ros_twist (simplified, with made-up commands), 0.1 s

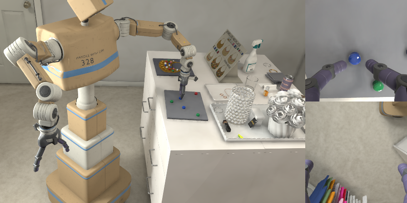R 405 -525 176, 0 0 -100, 0 100 0, 126, tips 0 -74 146, 0 74 147. L 412 443 48, 0 0 -100, 65 -76 0, 28, tips 0 23 146, 0 -22 147. Base. Camera 1188 -994 1071, -47 68 -56, 78 62 9

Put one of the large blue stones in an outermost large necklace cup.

right_twist: {linear: {x: 0.000, y: 0.000, z: 0.000}, angular: {x: 0.00, y: 0.00, z: 0.00}}
right_gripper: {position: 0.126}
right_thumb: {thumb_x: 0.000, thumb_y: 0.000, thumb_z: 0.000}
right_index: {index_x: 0.000, index_y: 0.000, index_z: 0.000}
left_twist: {linear: {x: 0.000, y: 0.005, z: -0.055}, angular: {x: 0.00, y: 0.00, z: 0.00}}
left_gripper: {position: 0.028}
left_thumb: {thumb_x: 0.000, thumb_y: 0.000, thumb_z: 0.000}
left_index: {index_x: 0.000, index_y: 0.000, index_z: 0.000}
cmd_vel: {linear: {x: 0.000, y: 0.000}, angular: {z: 0.00}}
